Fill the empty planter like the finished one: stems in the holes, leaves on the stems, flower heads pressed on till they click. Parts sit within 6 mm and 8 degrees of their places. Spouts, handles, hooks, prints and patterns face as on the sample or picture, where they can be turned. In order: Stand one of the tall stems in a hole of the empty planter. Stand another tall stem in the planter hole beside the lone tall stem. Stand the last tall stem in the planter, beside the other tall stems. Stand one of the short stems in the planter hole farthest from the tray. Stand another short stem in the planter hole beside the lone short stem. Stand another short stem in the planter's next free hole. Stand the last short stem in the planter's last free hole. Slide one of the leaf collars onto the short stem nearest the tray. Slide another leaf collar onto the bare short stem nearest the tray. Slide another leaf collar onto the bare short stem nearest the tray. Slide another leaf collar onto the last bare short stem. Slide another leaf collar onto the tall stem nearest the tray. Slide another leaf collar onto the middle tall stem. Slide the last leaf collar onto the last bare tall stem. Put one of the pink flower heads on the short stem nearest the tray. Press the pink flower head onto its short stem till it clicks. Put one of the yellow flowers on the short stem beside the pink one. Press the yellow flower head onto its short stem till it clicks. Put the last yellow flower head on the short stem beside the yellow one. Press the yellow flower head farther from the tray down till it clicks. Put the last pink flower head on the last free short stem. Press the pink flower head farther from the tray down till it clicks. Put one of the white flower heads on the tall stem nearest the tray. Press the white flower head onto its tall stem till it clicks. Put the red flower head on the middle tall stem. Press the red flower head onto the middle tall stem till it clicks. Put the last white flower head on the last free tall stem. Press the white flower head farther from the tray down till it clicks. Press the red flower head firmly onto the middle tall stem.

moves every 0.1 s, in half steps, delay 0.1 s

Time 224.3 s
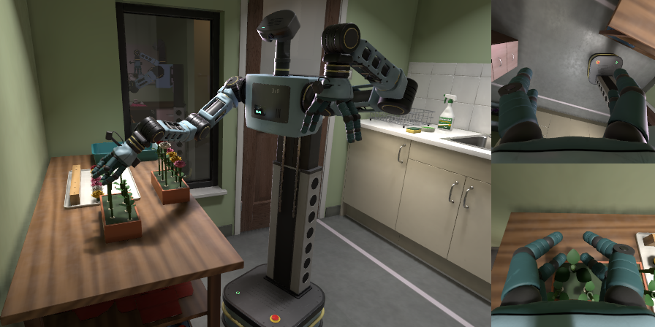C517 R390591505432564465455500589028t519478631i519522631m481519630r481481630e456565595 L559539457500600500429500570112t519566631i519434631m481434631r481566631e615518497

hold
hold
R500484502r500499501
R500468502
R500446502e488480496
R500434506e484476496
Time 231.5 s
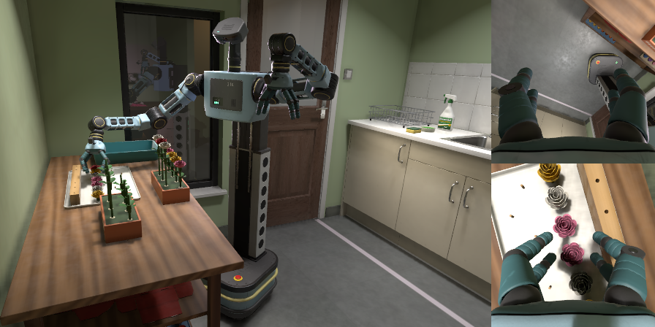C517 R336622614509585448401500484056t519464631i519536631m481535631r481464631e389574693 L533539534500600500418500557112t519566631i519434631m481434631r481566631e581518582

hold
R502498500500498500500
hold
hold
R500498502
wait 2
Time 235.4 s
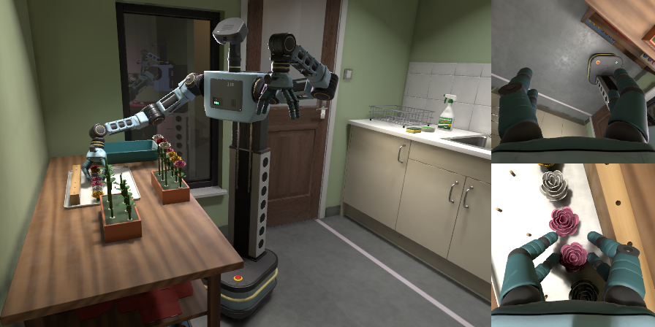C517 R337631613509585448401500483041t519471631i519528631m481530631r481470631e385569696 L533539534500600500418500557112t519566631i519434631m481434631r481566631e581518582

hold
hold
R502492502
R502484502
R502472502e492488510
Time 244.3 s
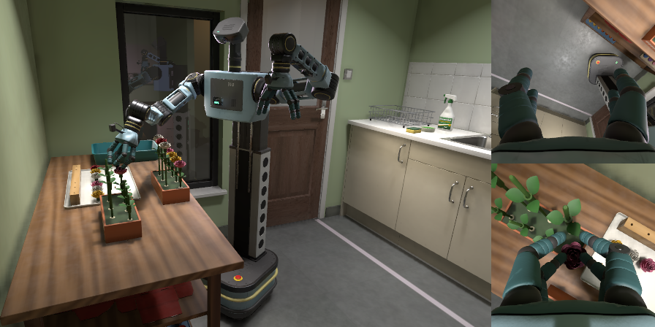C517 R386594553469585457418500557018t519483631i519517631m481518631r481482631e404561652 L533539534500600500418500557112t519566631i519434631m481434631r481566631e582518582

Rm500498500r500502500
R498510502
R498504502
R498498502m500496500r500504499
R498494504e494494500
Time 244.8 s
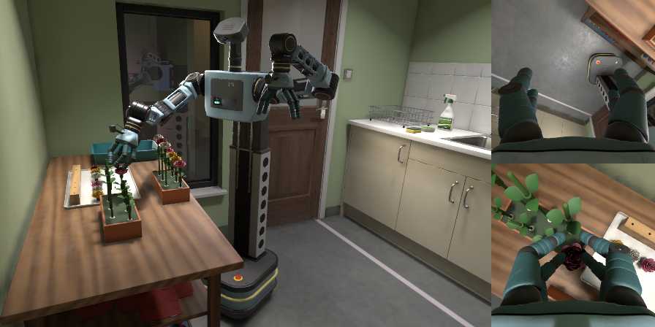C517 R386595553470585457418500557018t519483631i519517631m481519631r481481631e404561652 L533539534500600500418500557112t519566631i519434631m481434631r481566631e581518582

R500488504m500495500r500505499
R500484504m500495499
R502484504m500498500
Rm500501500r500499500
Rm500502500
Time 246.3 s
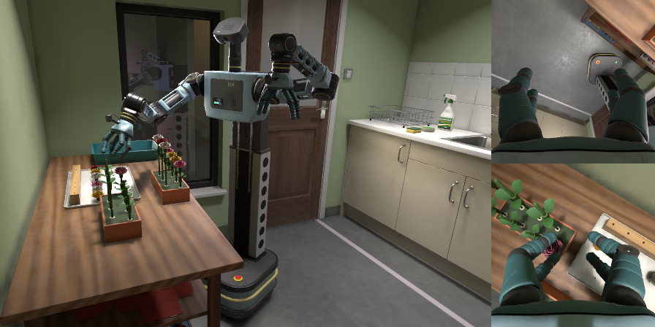C517 R377588566470583453416500554048t519467631i519532632m481531631r481468631e395564663 L533539533500600500418500557112t519566631i519434631m481434631r481566631e581518582

R420524616486482504500
R422530616486480506500m500502500
R422536614484478508500
R424538614484478508500e479486647
R425540612482478505500
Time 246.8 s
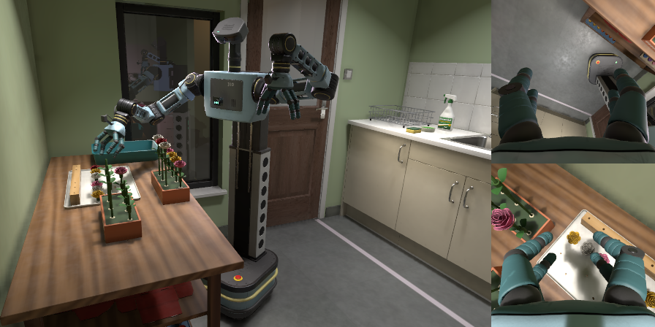C517 R360594590475576440409502541056t519464631i519536631m481536631r481464631e385569694 L533539534500600500418500557112t519566631i519434631m481434631r481566631e582518582

R425542612484478506500
R427544610482478505500
R427546610484478508500
R427548608484480508500
R427548608484480508500
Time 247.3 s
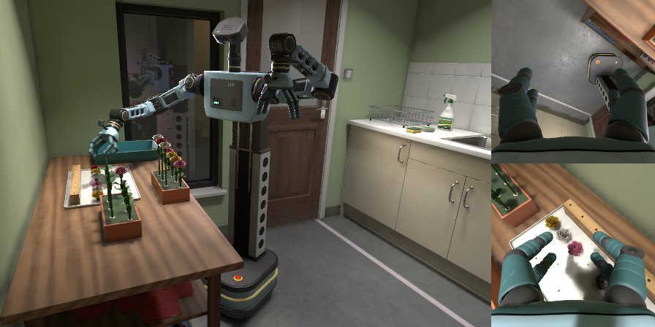C517 R344603613483566427403502525056t519464631i519536631m481536631r481464631e383561722 L533539534500600500418500557112t519566631i519434631m481434631r481566631e581518582

R427550608484482506500
R429550608486484506500
R433550604488486506500
R439550594490488504500
R456548573
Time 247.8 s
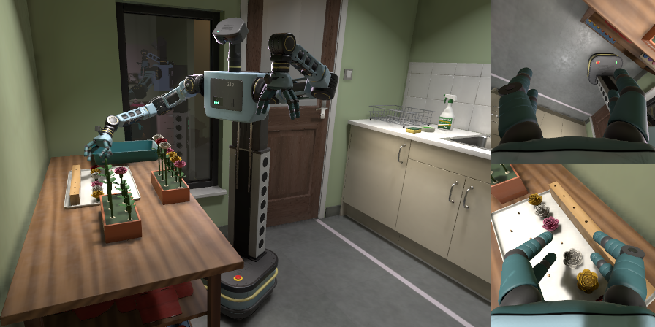C517 R328614636490558419401500512056t519464631i519536631m481536631r481464631e388562731 L533539534500600500418500557112t519566631i519434631m481434631r481566631e581518582

R472544549496496502500
R487528524
hold
hold
hold
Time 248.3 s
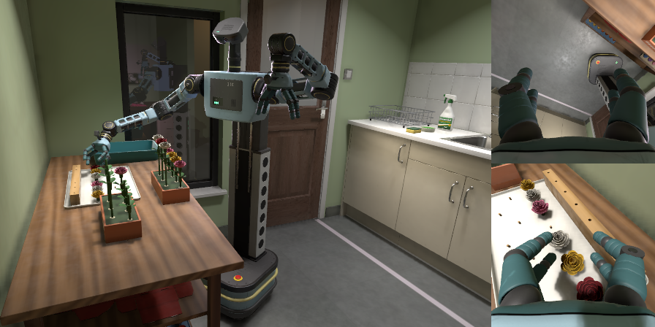C517 R322621644492555417400500510056t519464631i519536631m481536631r481464631e390568727 L533539534500600500418500557112t519566631i519434631m481434631r481566631e581518582

hold
hold
hold
R502498500
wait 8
R502518500502500500500
R504538500
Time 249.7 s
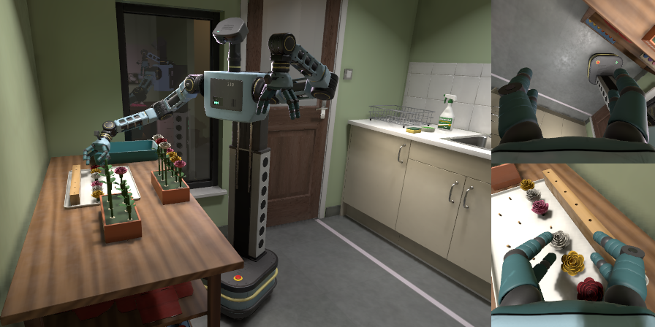C517 R322621644492556417400500510056t519464631i519536631m481536631r481464631e390568727 L533539534500600500418500557112t519566631i519434631m481434631r481566631e581518582

R504550500
R502548500500500498500
R502532502
hold
hold
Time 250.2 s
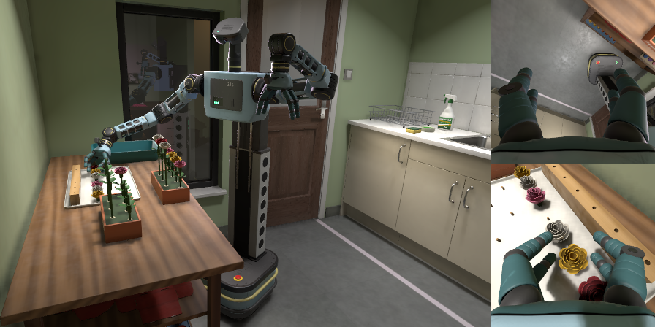C517 R323630644493556418400501509056t519464631i519536631m481536631r481464631e391572722 L533539534500600500418500557112t519566631i519434631m481434631r481566631e581518582

hold
Rt500505500i500495500m500495500r500505500
hold
Rt500505500i500495500m500495500r500505500
Rt500505500i500495500m500495500r500505500
Rt500502499i500496499m500496499
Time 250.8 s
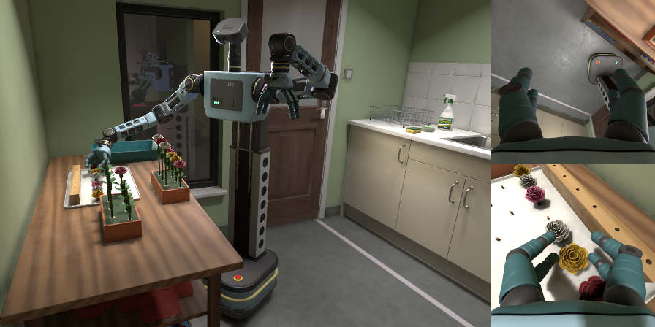C517 R323630644492556418400501510048t519468631i519532631m481532631r481468631e391572722 L533539534500600500418500557112t519566631i519434631m481434631r481566631e581518582

Rt500502499i500496499m500496499r500504499
Rm500496499
hold
hold
hold
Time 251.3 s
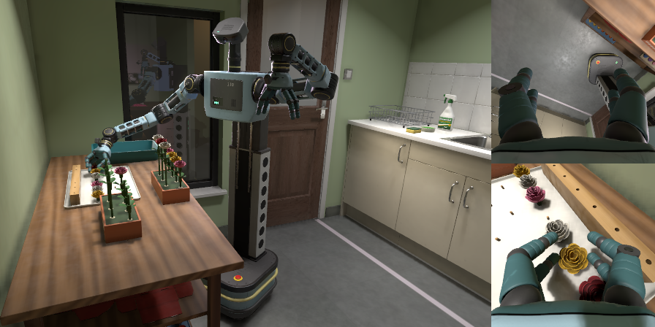C517 R323630644492556418400501510040t519471630i519528630m481530631r481470631e391572722 L533539534500600500418500557112t519566631i519434631m481434631r481566631e581518582

hold
hold
hold
hold
hold
hold
hold
hold
Rr500503500
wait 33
R502492502
R502484502
R502472502
R500462502500502500500
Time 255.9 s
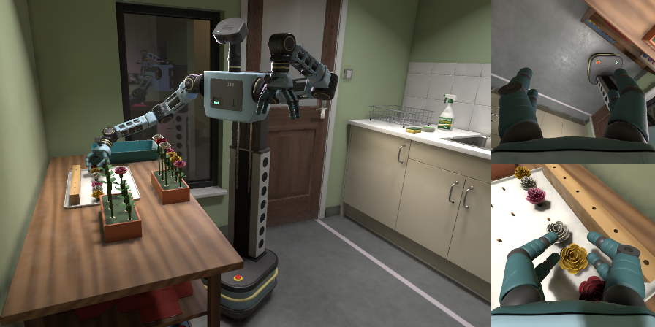C517 R323628644492556418400501510040t519471630i519528630m481530631r481471631e391571722 L533539534500600500418500557112t519566631i519434631m481434631r481566631e581518582

R496446498500512500500
R490436496500524500500
R488434494500534502500
R488440494500542502500e488438552
R488446492500546502500e475416541
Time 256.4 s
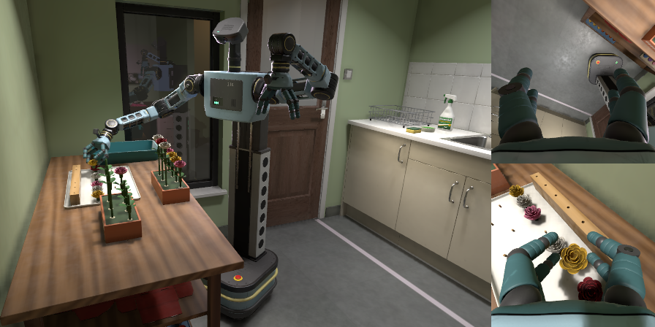C517 R321617643480557420403500524040t519471630i519528630m481530631r481471631e391566731 L533539534500600500418500557112t519566631i519434631m481434631r481566631e581518582

R488452490500546500500
R492460492498542500500e458392509
R496466492496536500500e476434503
R500470492496532500500e506502508
R496466492496536500500
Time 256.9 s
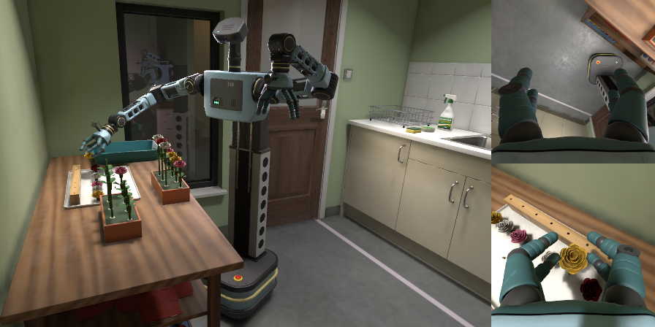C517 R318608641456557430415499553040t519471630i519528630m481530631r481471631e384546736 L533539534500600500418500557112t519566631i519434631m481434631r481566631e581518582

R488464498498544500500
R484460500500548502500
R484460498500550502500
R486460496500550502500
R488460494500550500500e512558446
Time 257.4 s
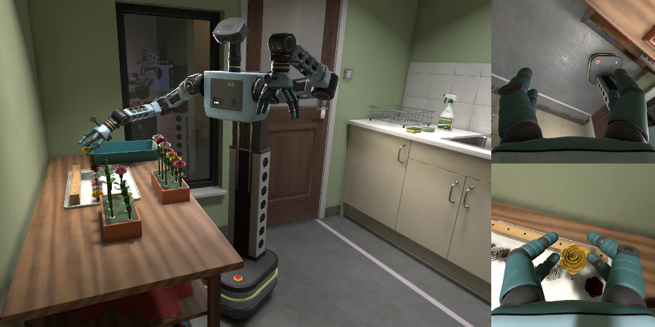C517 R315601640437556447436500577040t519471630i519528630m481530631r481471631e391563735 L533539534500600500418500557112t519566631i519434631m481434631r481566631e581518582

R490460494500550500500e502546440
R490460494500548500500e496536434
R490460492500548502500e492530426
R488458492500548502500
R488456492500548502500
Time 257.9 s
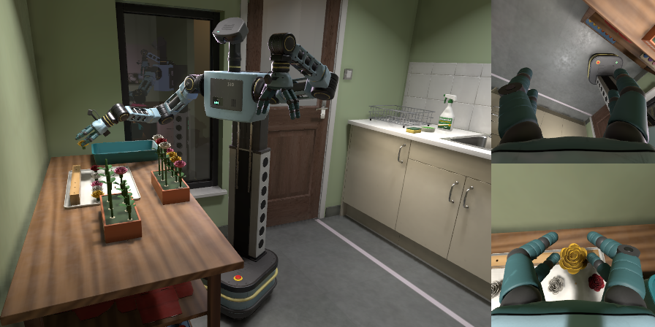C517 R312592639422556473468500595040t519471630i519528630m481530631r481471631e392573722 L533539534500600500418500557112t519566631i519434631m481434631r481566631e581518582

R488454492500548500500
R488450490500546500500
R486446490500542500500
R486448492500532502500
R486454494500522502500
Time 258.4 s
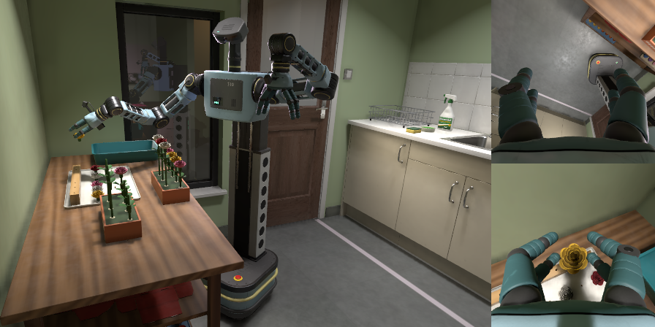C517 R309582637417556501501500600040t519471630i519528630m481530631r481471631e389575703 L533539534500600500418500557112t519566631i519434631m481434631r481566631e581518582

R492470498500512500500
R496484500
hold
hold
hold
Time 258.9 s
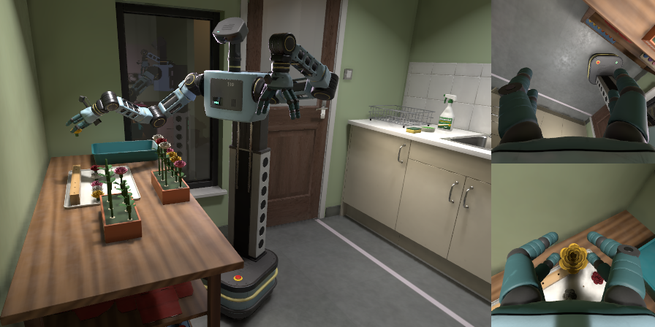C517 R308577637418556507509500600040t519471630i519528630m481530631r481471631e388572696 L533539534500600500418500557112t519566631i519434631m481434631r481566631e582518582

hold
hold
R500500504
hold
R500500504
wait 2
B499502503
B495508514
B490517528
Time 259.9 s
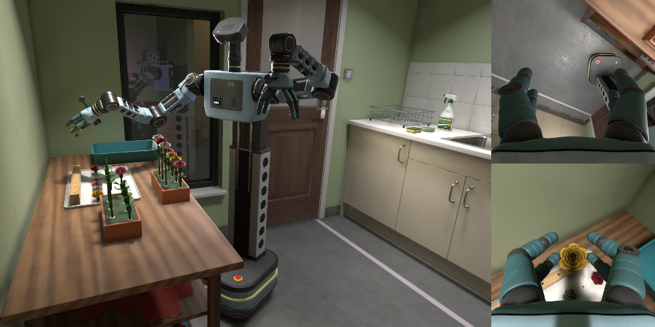C517 R308577636418556507508500600040t519471630i519528630m481530631r481471631e388572696 L533539534500600500418500557112t519566631i519434631m481434631r481566631e582518582

B484525543
B479532556
B475538566
B473542572
B471543575
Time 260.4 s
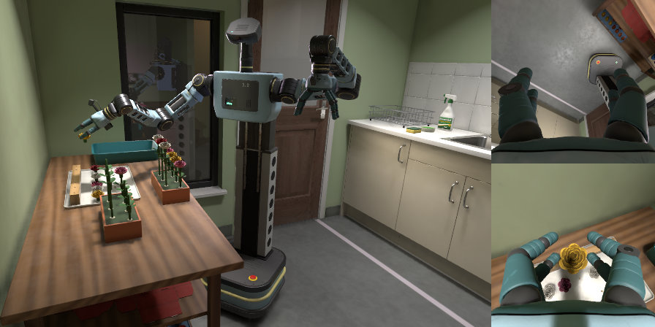C517 R334577606418556493492500600040t519471630i519528630m481530631r481471631e403573678 L573539541500600500410500543112t519566631i519434631m481434631r481566631e613518597

B471542575
B473540572
B476537565
B480532555
B484525542
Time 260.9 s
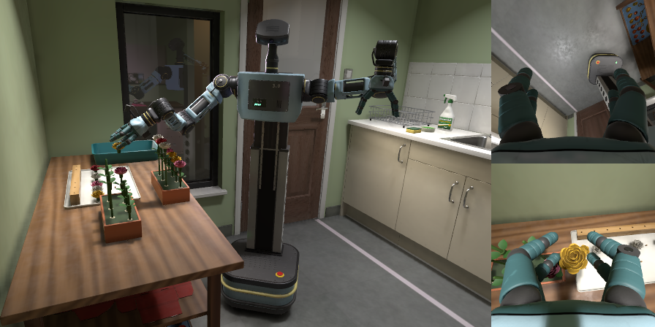C517 R386577567422556472466500594040t519471630i519528630m481530631r481471631e433573654 L634539567500600500402500518112t519566631i519434631m481434631r481566631e657518631

B490516528
B496507512
hold
hold
hold
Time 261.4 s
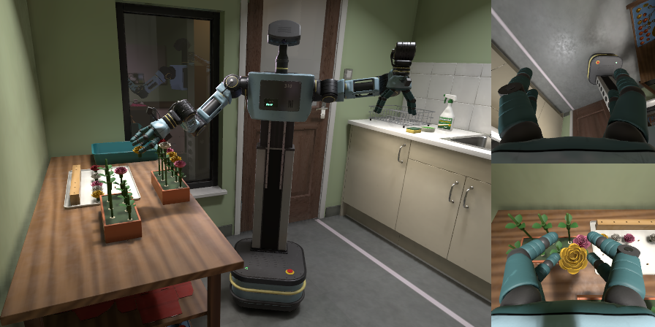C517 R405577557425556465458500591040t519471630i519528630m481530631r481471631e445572648 L651539579500600500400500509112t519566631i519434631m481434631r481566631e669517644

hold
hold
hold
hold
hold
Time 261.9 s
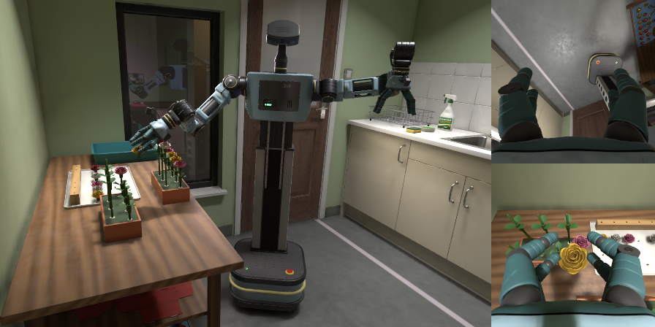C517 R404577557425556465458500591040t519471630i519528630m481530631r481471631e444573648 L651539579500600500400500509112t519566631i519434631m481434631r481566631e669518645

R494518490
R491536480
R487552472
R485558470
R489552474498498500500
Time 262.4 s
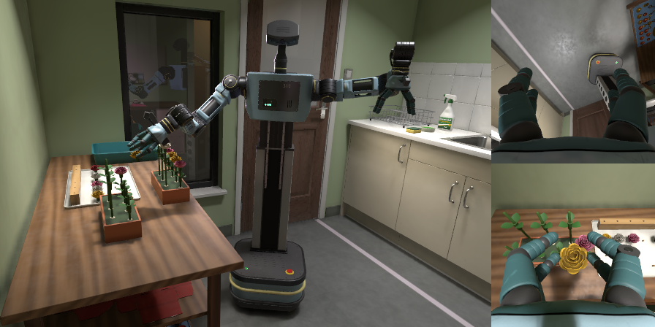C517 R403582554425556466458500591040t519471630i519528630m481530631r481471631e446573646 L651539579500600500400500509112t519566631i519434631m481434631r481566631e669518645

R491540482
R496524492
hold
hold
hold
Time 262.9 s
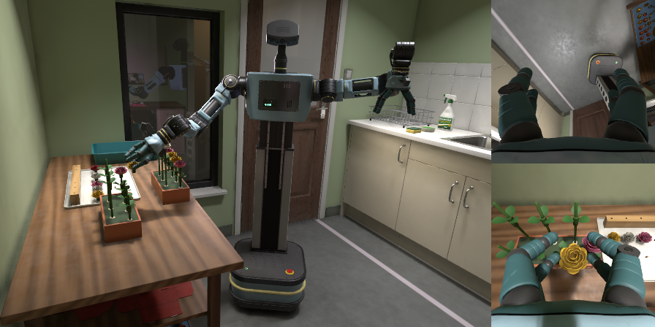C517 R401590549425556465458500591040t519471630i519528630m481530631r481471631e448573644 L651539578500600500400500509112t519566631i519434631m481434631r481566631e669518645

hold
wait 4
R489500482
R477500459
R472502447
R476502449
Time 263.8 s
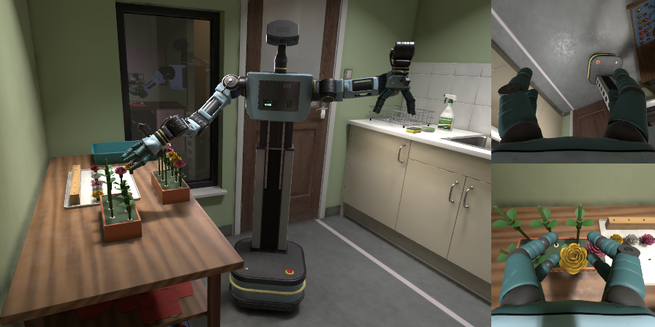C517 R399590545425556465458500591040t519471630i519528630m481530631r481471631e449572641 L651539579500600500400500509112t519566631i519434631m481434631r481566631e669518645

R483504463
R489504478
R494506492
R496508498
R500510500
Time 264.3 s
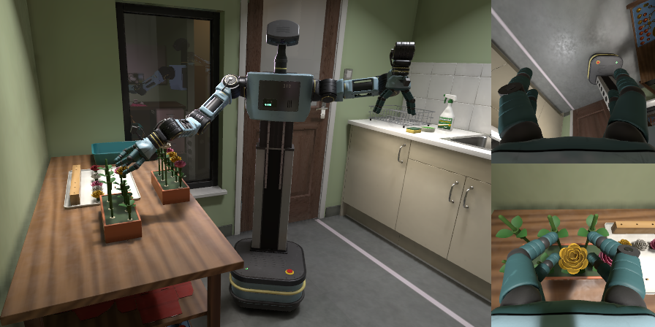C517 R396592539425556465458500591040t519471630i519528630m481531631r481470631e452567633 L651539578500600500400500509112t519566631i519434631m481434631r481566631e669518645

R500510502
R500510502
R500508504
R500506504
hold
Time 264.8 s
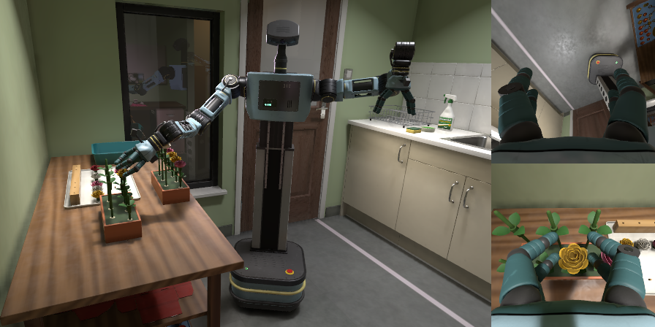C517 R396594538425556465458500591040t519471630i519528630m481531631r481470631e453567633 L651539578500600500400500509112t519566631i519434631m481434631r481566631e669518645

hold
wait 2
R496504500
R492508498
R492510500t500499501i500501501m500498500r500502500
Rt500497501i500504501m500501500r500499500
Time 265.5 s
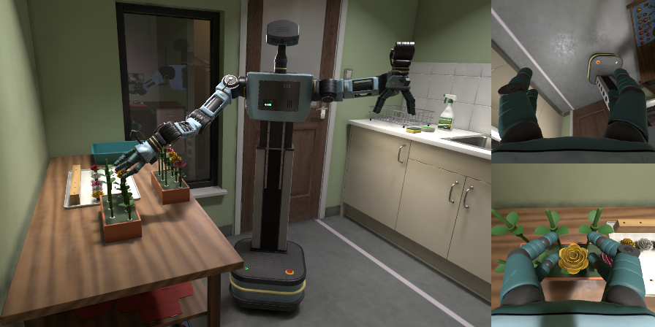C517 R395595538425556465458500591040t519471630i519528630m481531631r481470631e453567633 L651539578500600500400500509112t519566631i519434631m481434631r481566631e669518645

R498500504t500496501i500505501m500502500r500498500
R500490504r500498500
R500474504t500498500i500503500r500498500
R498462504
R498468504r500499500
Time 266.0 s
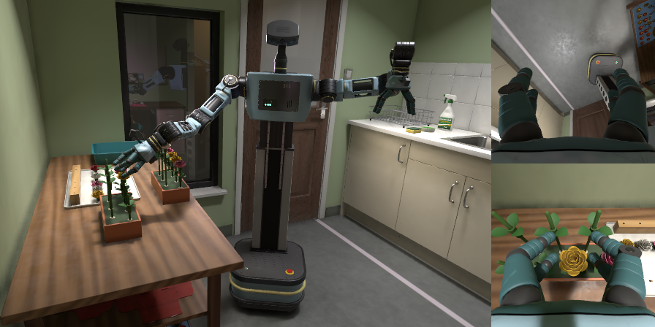C517 R395593538425556465458500591049t519467631i519532631m481533631r481467631e453566632 L651539578500600500400500509112t519566631i519434631m481434631r481566631e669518645

hold
R500494502
hold
hold
Rt500506500i500494500m500494500r500506500
Rt500512500i500488500m500488500r500512500
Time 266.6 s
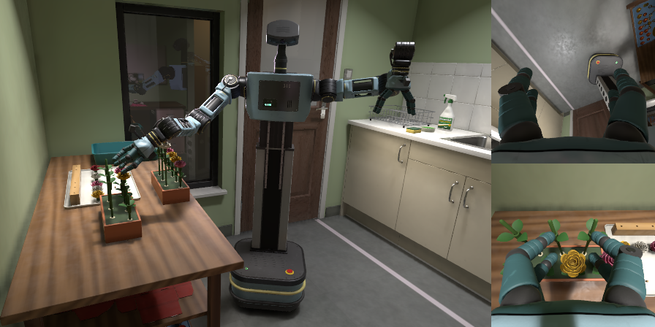C517 R394590538425556465458500591050t519467631i519533631m481533631r481467631e452566632 L651539578500600500400500509112t519566631i519434631m481434631r481566631e669518645

Rt500512500i500488500m500488500r500512500
Rt500511500i500488500m500488500r500512500
Rt500509497i500486496m500487496r500513496
Rt500503500i500495500m500496500r500504500
Rt500510497i500486495m500487495r500514495
